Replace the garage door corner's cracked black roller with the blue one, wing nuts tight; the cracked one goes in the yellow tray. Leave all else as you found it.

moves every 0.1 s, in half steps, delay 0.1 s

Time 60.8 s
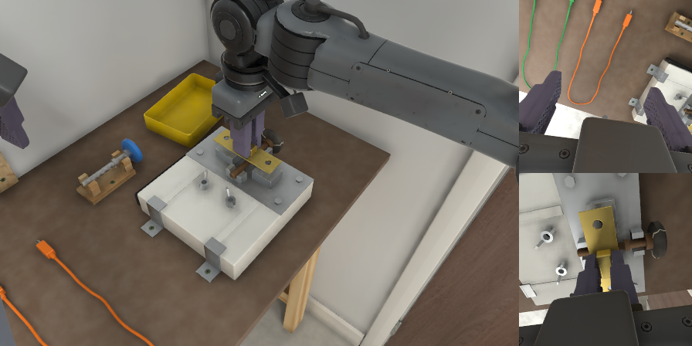C549 R496617362500600500561500579016e570562311 L434575311491599505544500590094e483552236

R453502439
R451506438
R451512438
R457520446
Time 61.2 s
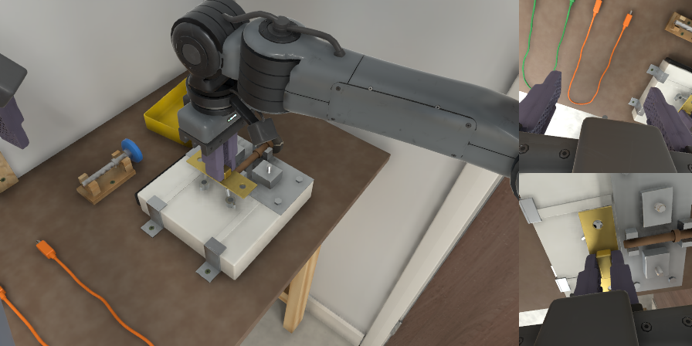C549 R487617351500600500561500579016e567562309 L434575311491599505544500590094e483552236

R468530460
R483536479
R495536494
R500528500
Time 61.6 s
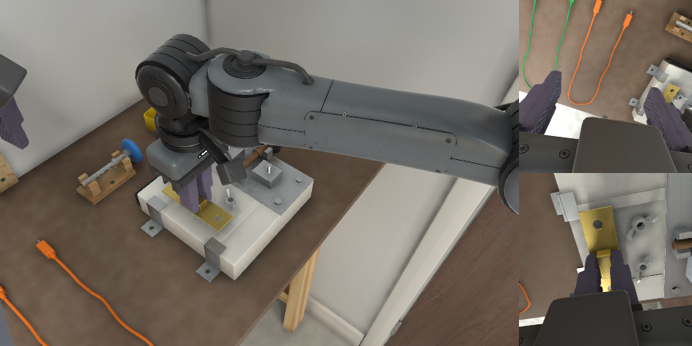C549 R479624340500600500561500579016e563561308 L434575311491599505544500590094e483552236

R500516500
R500506500
hold
hold
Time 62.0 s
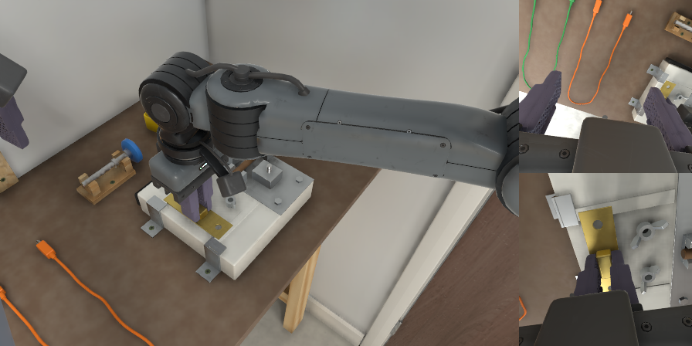C549 R479628340500600500561500579016e562561308 L434575311491599505544500590094e483552236

R500502500500500500513
hold
hold
hold
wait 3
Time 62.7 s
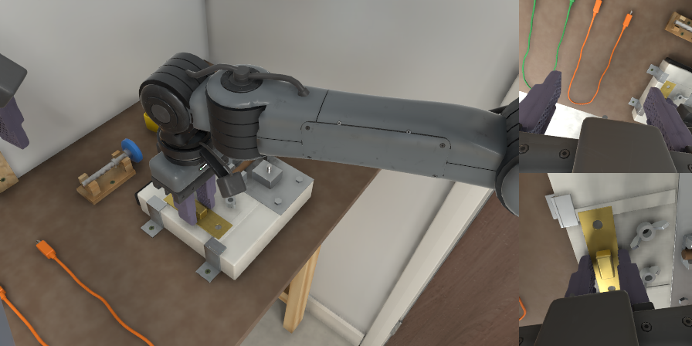C549 R479628340500600500561500579029e562561308 L434575311491599505544500590094e483552236

hold
R500490500
R500474500
R511466513
R526468532
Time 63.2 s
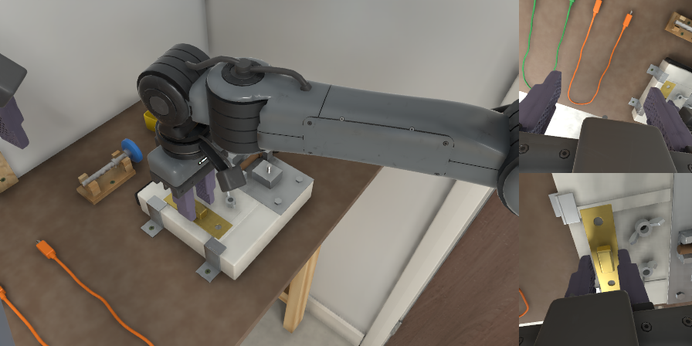C549 R479624341499600500561500579029e563561308 L434575311491599505544500590094e483552236

R541474553
R550478564
R555482570
R555486570
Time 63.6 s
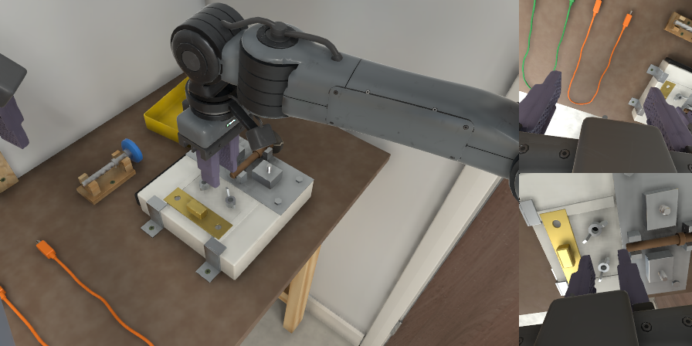C549 R487619351499600500561500579029e567562309 L434575311491599505544500590094e483552236

R554488572
R556490572
R553498569
R548504564
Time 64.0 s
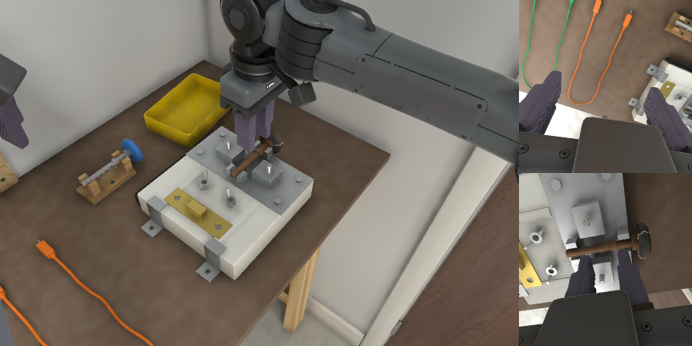C549 R501616369500600500561500579029e571562311 L434575311491599505544500590094e483552236

R535514545
R517528521
R503532503
R498522499
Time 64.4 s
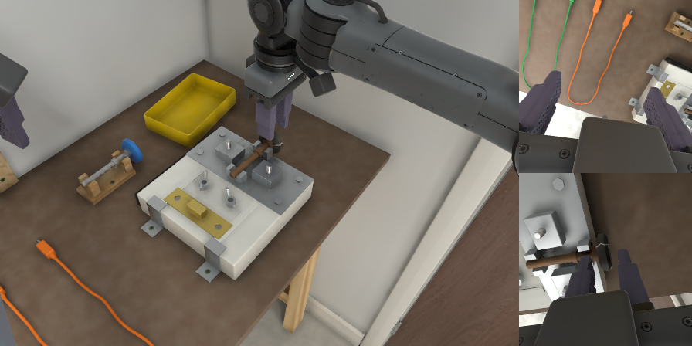C549 R507621377500600500561500579029e571562313 L434575311491599505544500590094e483552236

R498512499
R500504500
hold
hold
R500500500500500500472
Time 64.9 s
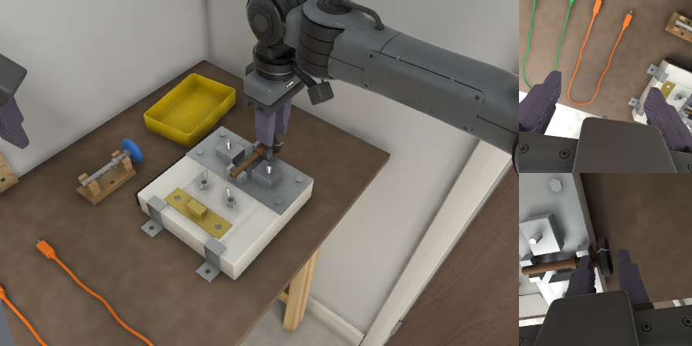C549 R506623376500600500561500579029e572562313 L434575311491599505544500590094e483552236

hold
hold
hold
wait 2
R500498500
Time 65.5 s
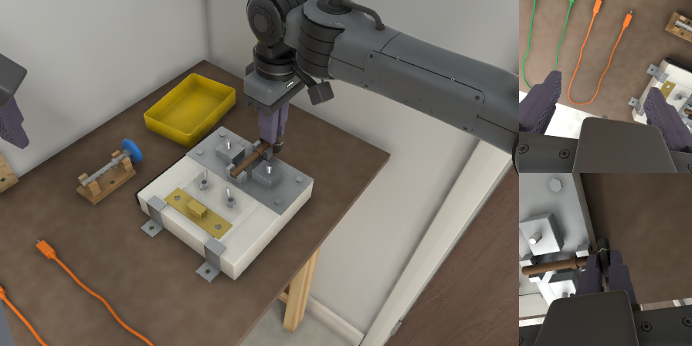C549 R506623376500600500561500579013e572562313 L434575311491599505544500590094e483552236

R500492500
R500484500
R499474502
R496466505
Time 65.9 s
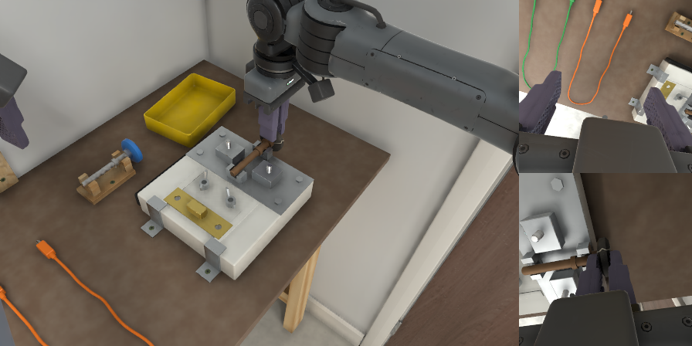C549 R507621376500600500561500579013e572562313 L434575311491599505544500590094e483552236

R480466525507500504500
R460472551514498508500
R444486571520498510500
R435500581521498512500
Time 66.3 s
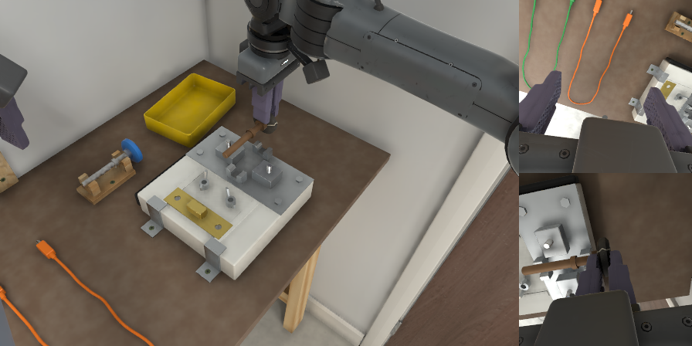C549 R502615382497600506561498579013e570561317 L434575311491599505544500590094e483552236

R434510585521498512500
R434516585523498513500
R436520584523498513500e469468558
R437520580521498512500
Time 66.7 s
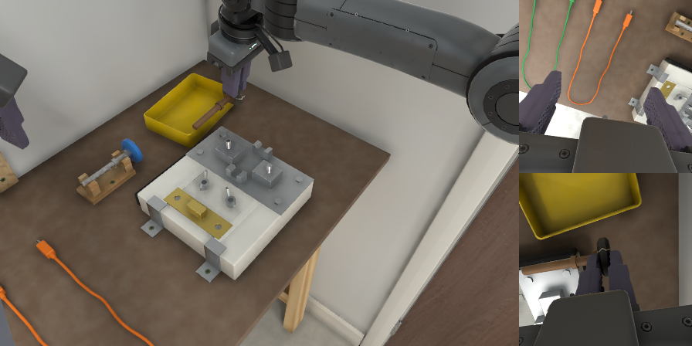C549 R488616401488597522560490579013e562556329 L434575311491599505544500590094e483552236

R450518565518498511500
R464514544514498508500
R483510522
R496504507
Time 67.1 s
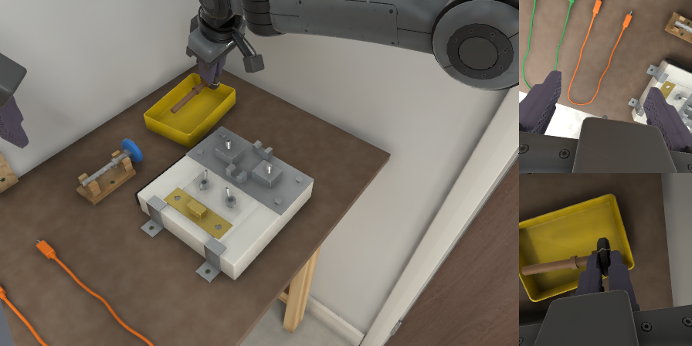C549 R477620415481592534560483578013e555548339 L434575311491599505544500590094e483552236

hold
hold
hold
hold
